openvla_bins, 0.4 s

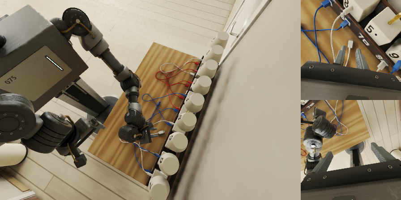R -229 146 509, 4 34 94, -67 71 -23, 110. L 29 193 795, 64 15 75, 19 92 -35, 29. Camera 1728, -4 -34 -94

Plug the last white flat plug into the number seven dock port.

128 128 128 128 128 128 255 131 129 130 129 128 127 67
